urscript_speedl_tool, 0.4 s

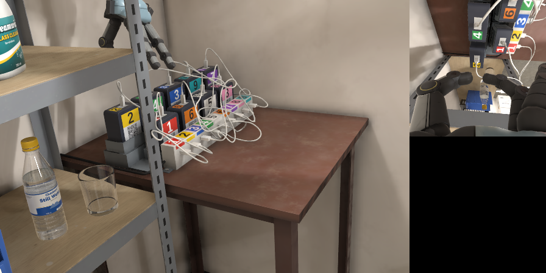R -227 226 1099, -17 97 -17, 84 5 -54, 19, tips 0 -22 158, 30 125 157, 0 20 160, -30 125 157. Base. Camera 484, -3 37 93, 100 9 0

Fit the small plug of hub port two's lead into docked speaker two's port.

speedl(in_tool([0.061, 0.180, -0.088, -0.01, 0.15, 0.00]), a=5)
rq_move(187)
set_thumb([0.000, -0.030, 0.000])
set_index([0.000, 0.000, 0.000])
set_middle([0.000, 0.032, 0.000])
set_ring([0.000, 0.000, 0.000])
set_base([0.000, 0.000, 0.000])
